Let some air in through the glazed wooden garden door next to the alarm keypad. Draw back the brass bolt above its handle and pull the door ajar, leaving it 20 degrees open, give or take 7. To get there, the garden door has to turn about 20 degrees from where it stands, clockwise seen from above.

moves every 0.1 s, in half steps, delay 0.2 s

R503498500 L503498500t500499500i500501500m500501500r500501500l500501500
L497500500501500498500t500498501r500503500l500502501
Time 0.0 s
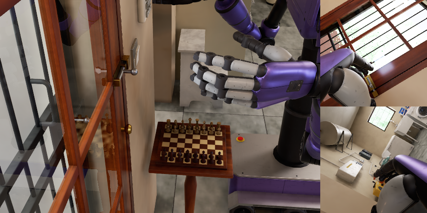C533 R501634708448484416414503552168t526482716i537682718m507683719r478684713l451681680e647733783 L537609486422485561561503579168t526518716i537318718m507317719r478316713l451319680e641727526

L488502498501498496500t500489503i500507502m500506500r500505500l500503502
L471506497501496490500t500495501i500503501m500501500r500504500
L453512497501494483500t500493502i500504501r500505500l500504502
L436516495504490477500t500500499i500502499m500504500l500499500
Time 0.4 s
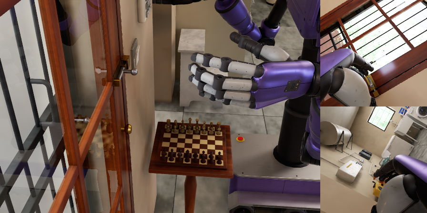C533 R501634708448484416414503552168t526482716i537682718m507683719r478684713l451681680e647733783 L535609486421486560560501580164t526512718i537322720m507321719r478320713l451322681e641726525

L427520493503488471500t500496501i500503501m500504500r500505500l500503502
L426520492503486469500t500491502i500505502m500505501
L431520488503486466500t500499499i500504500m500505500r500503500
L438518489501484464500i500501499r500503500
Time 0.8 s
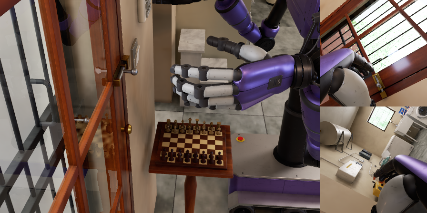C533 R501634708448484416415503552168t526482716i537682718m507683719r478684713l451681680e647733783 L520614485417499555555489583158t526508719i537325720m507324719r478326713l451325683e640721516

L445518487499484465500i500499498m500504500r500503500
L451516487497486466500t500499499i500502499m500505500r500504500l500501500
L454516487499486465500t500495500m500505500r500504500l500501501
L459516486499486465500t500495500i500505500m500504500r500505500l500504502
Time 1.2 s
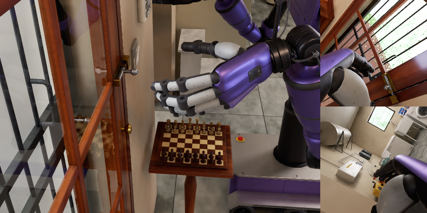C533 R501634708448484416415503552168t526482716i537682718m507683719r478684713l451681680e647733783 L506620482414520546541475587153t526507718i537328720m507329719r478329713l451327684e636709500

L465512486499486467500i500502500m500501500r500505500
L473510485498488469500t500490501i500506501m500503500r500504500l501507503
L480510486496490473500t500496500i500504500m500504500r500504500l500499500
L488506490497492482500t500496500i500504500m500505500r500504500l500504502
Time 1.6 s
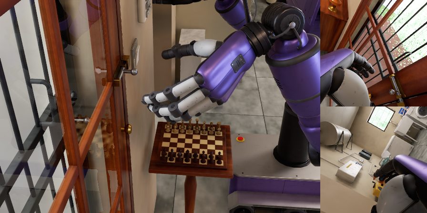C533 R501634708448484416415503552168t526482716i537682718m507683719r478684713l451681680e648733783 L497625478417540538525465591142t527502718i537333719m507333719r478335713l451331686e630691484

L494502492498496490500t500499500i500503500m500505500l500504502
L500500494500498494500t500497500i500501500m500501500
Lt500491501i500504501m500502500
Lt499500500i500502500
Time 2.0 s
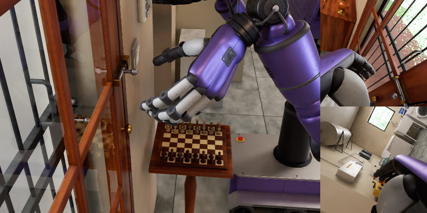C533 R501634708448484416415503552168t526482716i537682718m507683719r478684713l451681680e648733783 L494628476421551533515464592131t527496718i537339720m507339719r478340713l451336688e627678476

Lt500498500m500502500
Lt500493500i500503500m500504500
Lt500501500i500498500m500501500
Lt500505500i500499500
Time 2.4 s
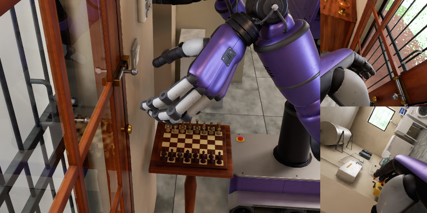C533 R501634708448484416414503552168t526482716i537682718m507683719r478684713l451681680e647733783 L494628476421552533515464592122t527490718i537342720m507341719r478340713l452338689e627678475

L504496501t500507499i500499499m500498500
hold
L504496501
hold
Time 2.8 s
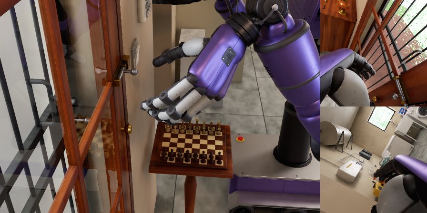C533 R501634708449484416414503552168t526482716i537682718m507683719r478684713l451681680e647733783 L494628476421552533515464592127t526495718i537342719m507341719r478340713l452338689e627678475

hold
L496498505t500495500i500505500m500505500r500505500l500505502
L487498510t500494500i500506500
L472500511t500494500i500506500m500505500r500505500l500505501
L462504507t500498500i500502500m500501500r500504500
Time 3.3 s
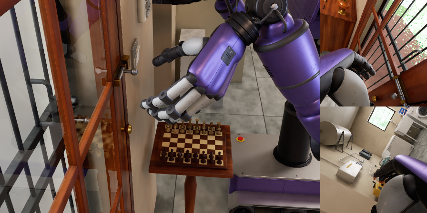C533 R501634708448484416414503552168t526482716i537682718m507683719r478684713l451681680e647733783 L493628477421552533515464592122t527492718i537344719m507343719r478343713l452341690e627677475

L455506504t500492500i500505500m500502499
L456508499t500498500i500502500m500501500
L466504487t499500500i500500501m500502500l499495499
L478502476t500503500i500498500l499495499
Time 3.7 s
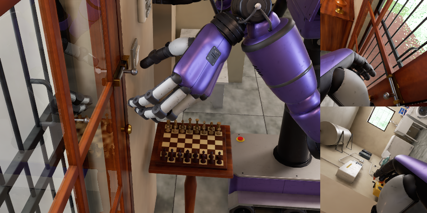C533 R501634708448484416415503552168t526482716i537682718m507683719r478684713l451681680e647733783 L484629478422553534515464592111t527485718i536350719m507347719r478347713l453351693e624674474

L492498467t500502500l499493498
L499498465l499496499
L500498463e501494496
L501498462499498502500
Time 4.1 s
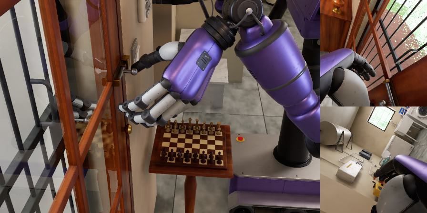C533 R501634708448484416414503552168t526482716i537682718m507683719r478684713l451681680e647733783 L479630473422552534516464592114t526489718i537349719m507348719r478347713l452345691e622672474

L500498460t501497500
L500498463t501496500
L501498472
L501498480t501495500
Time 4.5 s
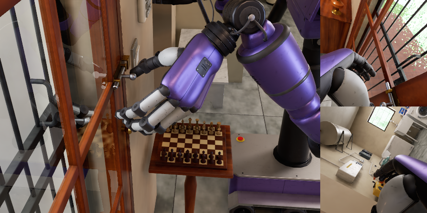C533 R501634708449484416414503552168t526482716i537682718m507683719r478684713l451681680e647733783 L478630464422552534516464592116t526490717i537349719m507348719r478347713l452344691e623671473

L502498488t501495501
Lt502492501
Lt503490501
Lt503489501
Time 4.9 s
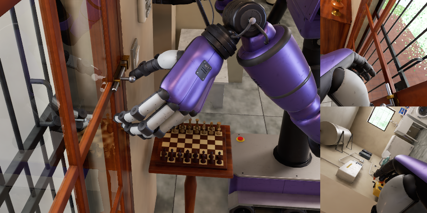C533 R501634708449484416414503552168t526482716i537682718m507683719r478684713l451681680e647733783 L478630462422552534516464592119t525494717i537349719m507348719r478347713l452344691e624671473

L504500498t502495500i500505500m500504500r500504500l500502500
L508504499t502498500m500505500r500505500l500503500
L512512505t501499500i500506500m500508500r500509500l500506499
L511528518500498497500i500505500m500505500r500505500l499503498
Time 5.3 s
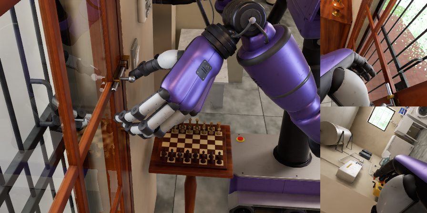C533 R501634708449484416414503552168t526482716i537682718m507683719r478684713l451681680e647733783 L478630462421552533516465592116t525493717i536351719m507350719r478350713l453349692e624671473

L505546531498496493500i500509500m500508500r500508500l499503498
L499562541495492488500t500496500i500501500m500501500r500505500l499503499e497498500
L499576544493492484500t500488500i500503500m500502499r500505500l500504500e495490496
L506582545492492482500t500492500i500506500m500506500r500505500l500506500e493488496
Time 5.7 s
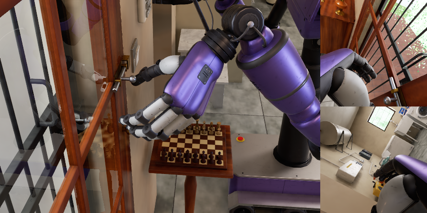C533 R501634708448484416414503552168t526482716i537682718m507683719r478684713l451681680e647733783 L479637466422555530512465593106t526492718i536360719m507359719r478359713l452355691e625675474

L513584543493494481500t500487500i500512500m500512500r500509500l500512500e491492498
L519578540493496481500t500487500i500512500m500511500r500512500l500511500e490492499
L519570537494498482500t500487500i500512500m500512500r500512500l500511500e487494500
L508556531498500487500t500489500i500511500m500512500r500512500l500510500e483494501
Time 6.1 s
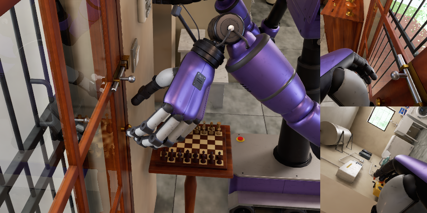C533 R501634708448484416414503552168t526482716i537682718m507683719r478684713l451681680e647733783 L481656475428566520500471596085t526479718i536368719m507368719r479367713l452366691e627675474

L495542522499500492500t500489500i500504500m500510500r500505500l500505500e472494505
L478522513t500489500i500504500m500505500r500504500l500504500e461488506
L469506508t500489500i500507500m500506500r500505500l500506500
L473496504t500489500i500511500m500511500r500512500l500512500
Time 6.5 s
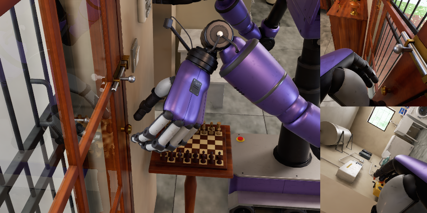C533 R501634708448484416415503552168t526482716i537682718m507683719r478684713l451681680e647733783 L480668480433572516496475597055t526462718i536379719m507382719r479380713l452376691e626676474

L480496502t500489500i500512500m500512500r500512500l500512500
L492494501502502501500t500489500i500512500m500512500r500512500l500513500
L500496500t500489500i500499500m500505500r500505500l500506500
Lt500489500i500498499m500505500r500505500l501504500
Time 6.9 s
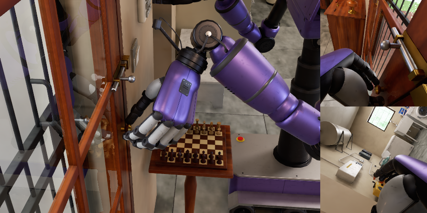C533 R501634708448484416415503552168t526482716i537682718m507683719r478684713l451681680e647733783 L475668481434573517496474597032t527450718i536390720m507393719r479392713l451389691e622674475

Lt500498498i500506498m500500499r500504500l501503500
Lt501493496i500513497m500502498
Lt501492496i500514497
L506498500t501488497i499513497
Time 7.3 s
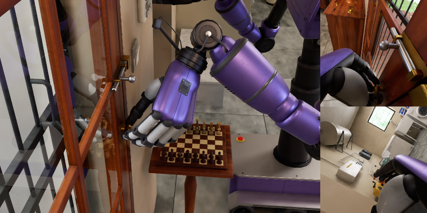C533 R501634708449484416414503552168t526482716i537682718m507683719r478684713l451681680e647733783 L475668481433573517497474597022t526442717i537390720m508398719r478399713l452396691e622674475

L511496499500502500500t502485496i499513497m500502500
L521496497t502483495i499515496
L536498494500506500500t502481494i499516495m500502499
L552498492500508500500t502479494i499518495m500504499r500502500l500502500
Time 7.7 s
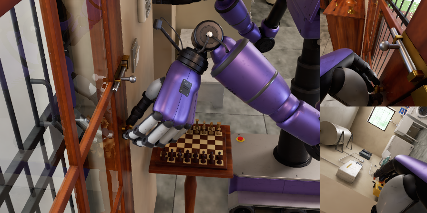C533 R501634708449484416414503552168t526482716i537682718m507683719r478684713l451681680e647733783 L477668481433573517497474597019t526442716i537392720m508400717r479400713l452397691e623674475

L570498486500510500500t502477493i499519494e538532508
L584498482501512498500e546540513
L593498477501514498500t502476493i498520494m500502500r500502500l500501500e553536511
L596498474500514497500e555530510
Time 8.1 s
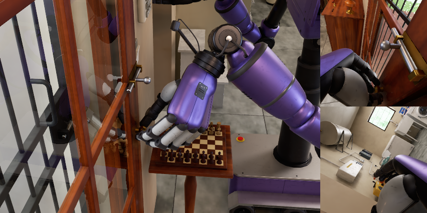C533 R501634708449484416414503551168t526482716i537682718m507683719r478684713l451681680e647733783 L491668478434572523505474596017t527441716i537392720m507404717r479402713l452398691e636683476

L594498470500514497500e552526513
L591498470500514497500e548522512
L590498466500516497500t503478493e545520512
L589498463500516497500
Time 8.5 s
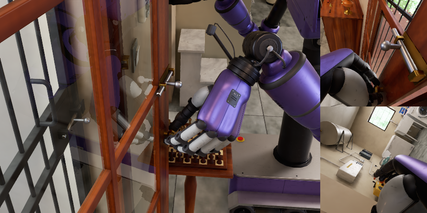C533 R501634708449484416414503551168t526482716i537682718m507683719r478684713l451681680e647733783 L509668473436571529514474596017t526441717i536392721m507404717r479403713l452399691e648691480

L586498463501514496500t503480494i499520494
L578498464500512497500
L566498469500510497500
L549498476500508497500t503481494i499519494m500501499e515492495
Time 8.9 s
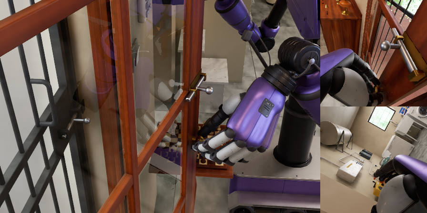C533 R501634708449484416414503551168t526482716i537682718m507683719r478684713l451681680e647733783 L530668464440572536525474593017t526441717i537392721m507404717r479403713l452399691e663700487

L531498485500506497500e516482485
L518500492501504498500t503482495e514476480
L508500497e506480481
L503498500500502497500e495484485
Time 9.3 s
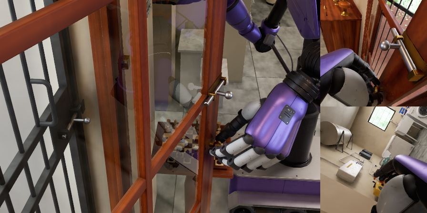C533 R501634708449484416414503552168t526482716i537682718m507683719r478684713l451681680e647733783 L538668460442572538529474592017t526441717i537392721m507404717r479403713l452399691e667700488

L500498503
hold
Lt502486496i499515496
Lt501495499i500505499m500501500
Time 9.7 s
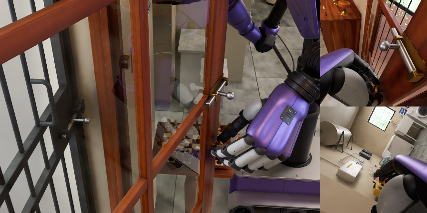C533 R501634708449484416414503552168t526482716i537682718m507683719r478684713l451681680e648733783 L538668460443573539530474592017t526441717i537392721m507404717r479403713l452399691e669698487

Lt500501500i500499500m500499500r500499500l500499500
Lt500502500i500498500m500498500r500497500l500497500
Lt500503500i500497500m500496500r500496500l500496500
Lt500504500i500497499m500495500r500495500l500495500
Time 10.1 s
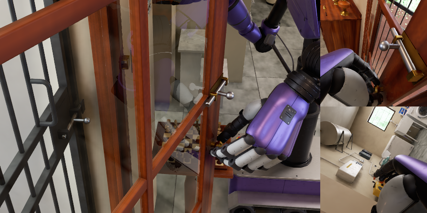C533 R501634708448484416414503552168t526482716i537682718m507683719r478684713l451681680e648733783 L538668460443573539530474592020t526442717i537390721m507403717r479403713l452399691e669698487

Lt500512500i499489499m500483501r500483500l499483500
Lt500513501m500483502l499482500
Lt500509500i500493499m500484502r500487500l501486500
Li500499499r500491500l501493500
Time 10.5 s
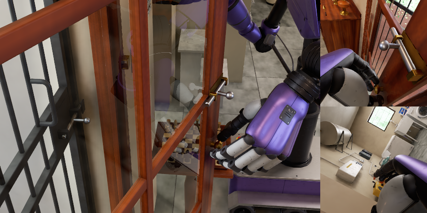C533 R501634708449484416414503552168t526482716i537682718m507683719r478684713l451681680e648733783 L538668460444573539530474592039t526451717i537382720m507391717r479390713l451385692e669698487

Lt500501500
Li500501500
L504498498
L510498495
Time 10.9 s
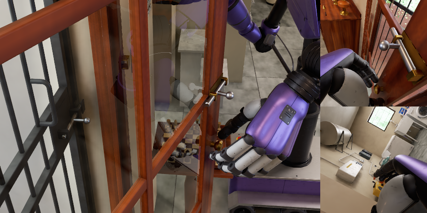C533 R501634708449484416414503552168t526482716i537682718m507683719r478684713l451681680e648733783 L538668460444573539530474592052t526457717i536378719m507380719r478378713l452375691e669698487

L518498492
L533500486
L548498478t500504500i500496500m500495500r500496500l500496500e529494496
L563498470t500512500i500487500m500487500r500488500l500487500e553484493
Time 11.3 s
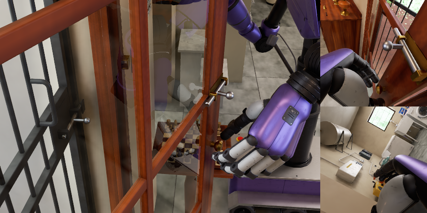C533 R501634708449484416414503552168t526482716i537682718m507683719r478684713l451681680e648733783 L541668459444573539530474592052t526457718i537379719m507380719r478378713l452375691e670699487

L571500466t500516500i500484500m500484500r500485500l500484500e567476492
L565500466e552480494
L553500472e525490498
L535498480e507494495
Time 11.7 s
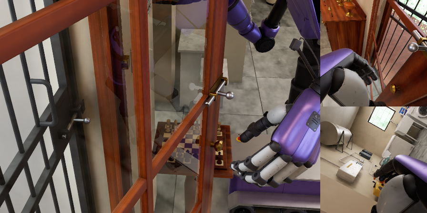C533 R501634708449484416414503551168t526482716i537682718m507683719r478684713l451681680e647733783 L554668453443573539530474592079t526471718i537365719m507365719r478364713l452360692e682698488

L522500490
L511500496
L504498498
hold
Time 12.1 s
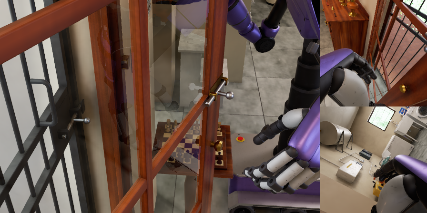C533 R501634708449484416414503552168t526482716i537682718m507683719r478684713l451681680e647733783 L561668449443572539530474592085t526474718i537362719m507362719r478362713l452358692e687698490

L503498500500500500500
hold
hold
hold
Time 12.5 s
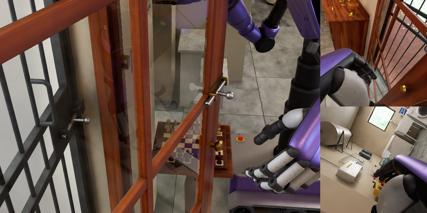C533 R501634708449484416414503552168t526482716i537682718m507683719r478684713l451681680e647733783 L561668449443573539530474592085t526474718i537362719m507362719r478362713l452358692e687698490

hold
hold
hold
hold
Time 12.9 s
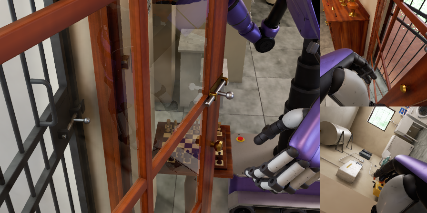C533 R501634708449484416414503552168t526482716i537682718m507683719r478684713l451681680e647733783 L561668449443573539530474592085t526474718i537362719m507362719r478362713l452358692e687698490

hold
hold
hold
hold
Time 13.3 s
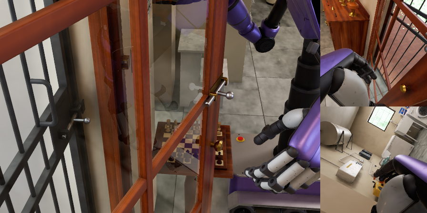C533 R501634708449484416414503552168t526482716i537682718m507683719r478684713l451681680e647733783 L561668449443573539530474592085t526474718i537362719m507362719r478362713l452358692e687698490

hold
hold
hold
hold
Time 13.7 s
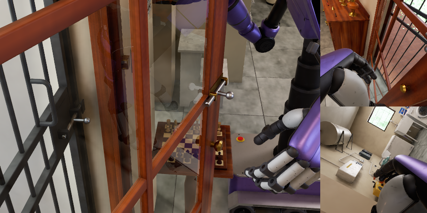C533 R501634708449484416414503552168t526482716i537682718m507683719r478684713l451681680e647733783 L561668449443573539530474592085t526474718i537362719m507362719r478362713l452358692e687698490

done
